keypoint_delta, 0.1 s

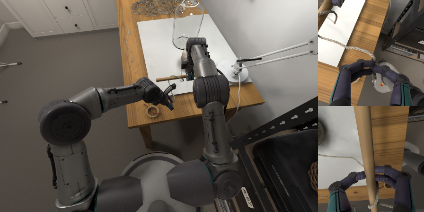R 137 516 435, 1 100 0, 17 0 -99, 11, tips 0 -12 84, 8 10 85, -8 10 84. L 48 492 281, 49 84 23, 42 0 -91, 0, tips 0 8 85, 8 -1 85, -8 -2 85. Camera 1413, 0 88 48, 100 0 0

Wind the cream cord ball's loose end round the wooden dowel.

R500500501501501490499501511t500509494i500492495m500491495 L499453507494501519489501516t500497498i500503498m500502498
